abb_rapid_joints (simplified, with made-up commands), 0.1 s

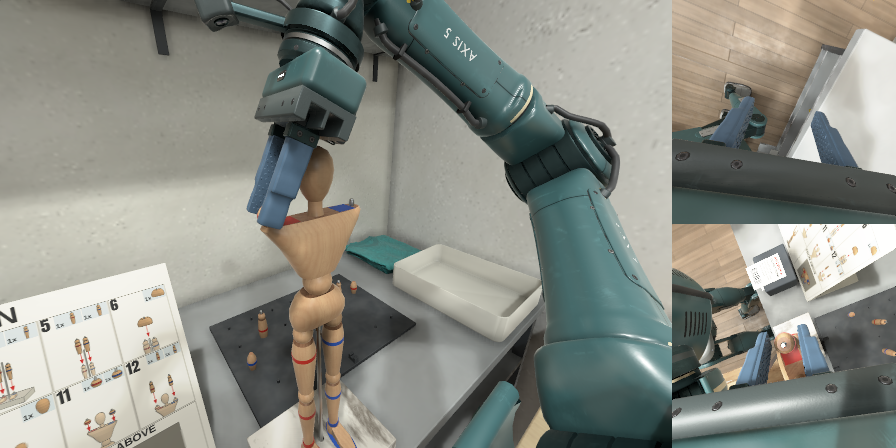R joints 137 54 -85 104 -41 98 -13, 323 -166 393, 7 40 -91, 98 -19 -1, 32. L joints 126 4 99 126 -114 -61 -25, 182 511 102, 1 0 -100, 99 10 1, 66. Torso joints 295. Base. Head -40 20. Camera 101 -60 464, 72 -60 -34, -64 -77 0
T_ROB_R: MoveAbsJ [136.8,53.8,-85.2,104.2,-41.3,97.8,-12.6], v10, fine, tool0;
T_ROB_R: g_MoveTo 31.5;
T_ROB_L: MoveAbsJ [126.1,4.5,99.3,126.0,-114.4,-61.0,-25.3], v10, fine, tool0;
T_ROB_L: g_MoveTo 65.6;
Set_torso [294.9];
Set_base [0.0,0.0,0.0];
Set_head [-40.0,20.0];

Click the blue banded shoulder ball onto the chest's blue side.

T_ROB_R: MoveAbsJ [137.0,53.3,-85.0,103.3,-41.1,98.3,-12.6], v40, fine, tool0;
T_ROB_L: MoveAbsJ [126.0,4.5,99.4,126.0,-114.4,-61.0,-25.3], v10, fine, tool0;
Set_head [-40.0,20.1];
